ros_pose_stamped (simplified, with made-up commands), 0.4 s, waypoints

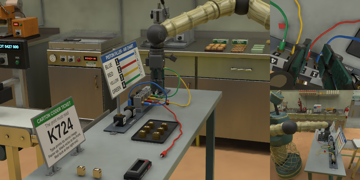R 770 -19 119, -1 0 -100, -25 97 1, 28. Camera -44 1609 617, 48 -84 -27, -87 -49 -3
pose: {position: {x: 0.7698, y: -0.0188, z: 0.1193}, orientation: {x: 0.125, y: -0.992, z: -0.003, w: 0.004}}
gripper: {position: 0.0278}

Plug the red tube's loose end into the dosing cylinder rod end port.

pose: {position: {x: 0.6920, y: 0.0157, z: 0.1657}, orientation: {x: 0.266, y: -0.964, z: -0.001, w: 0.004}}
